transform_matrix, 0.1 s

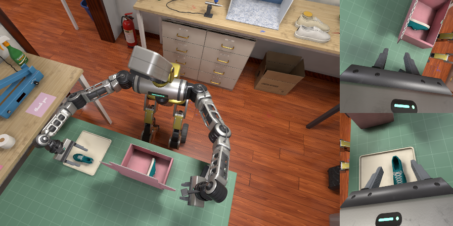R 523 -329 909, 3 67 -74, 100 -5 0, 76. L 583 238 1019, 3 -50 -87, -100 -6 0, 44. Base. Camera 684 198 1917, -46 -10 -88, -22 98 0
right matrix: 0.037 0.999 0.032 0.523 0.742 -0.049 0.669 -0.329 0.669 -0.001 -0.743 0.909; gripper: 0.076
left matrix: 0.054 -0.998 0.034 0.583 -0.863 -0.063 -0.501 0.238 0.502 -0.002 -0.865 1.019; gripper: 0.044
base: 0.000 0.000 0.000

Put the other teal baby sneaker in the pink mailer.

right matrix: 0.043 0.998 0.037 0.522 0.742 -0.057 0.668 -0.314 0.669 -0.001 -0.743 0.887
left matrix: 0.054 -0.998 0.034 0.583 -0.863 -0.063 -0.500 0.238 0.502 -0.002 -0.865 1.019
